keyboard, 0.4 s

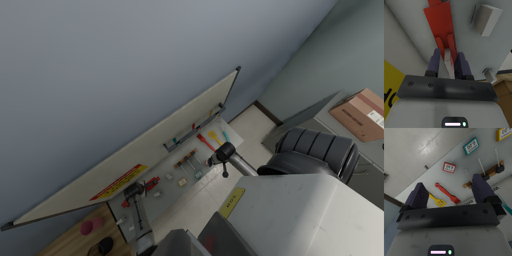R 159 826 93, -9 97 -21, -96 -14 -24, 94. L -319 946 -68, -1 100 0, 27 0 -96, 32. Base. Camera 1036, 0 93 36, 100 0 0

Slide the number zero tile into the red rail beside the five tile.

L> d84 f4 w43 e33
